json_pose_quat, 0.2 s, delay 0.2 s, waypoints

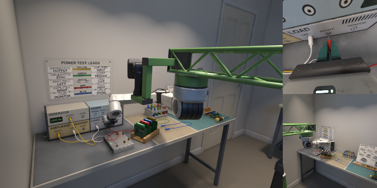R 881 176 51, 64 0 -77, -1 -100 0, 13. Base. Camera -114 539 548, 82 -53 -24, -54 -84 4
{"arm": {"position": [0.881, 0.176, 0.051], "rotation": [0.001, 0.940, -0.003, 0.341], "gripper": 0.013}, "base": [0.000, 0.000, 0.000]}

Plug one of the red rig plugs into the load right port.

{"arm": {"position": [0.896, 0.176, 0.051], "rotation": [0.000, 0.940, -0.002, 0.342], "gripper": 0.000}, "base": [0.000, 0.000, -0.001]}
